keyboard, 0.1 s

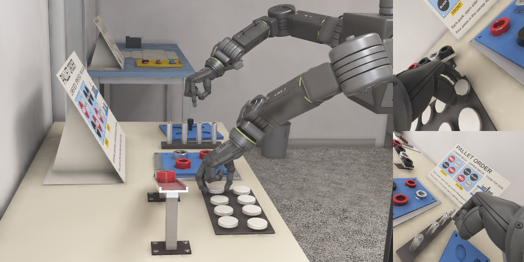R 6 350 1587, -13 96 -25, -89 -22 -40, 0, tips 18 37 67, 14 40 105, 5 37 62, -8 34 56, -19 32 50. L 58 457 1188, 0 100 0, 99 0 12, 36, tips 13 -14 105, 20 -63 106, 5 -63 106, -8 -34 55, -18 -33 50. Camera 476, 1 26 96, 100 -3 0

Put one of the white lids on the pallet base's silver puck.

L> r3 x17 thumb 0 -3 -1 index 0 1 0 middle 0 1 -1 ring 0 0 -1
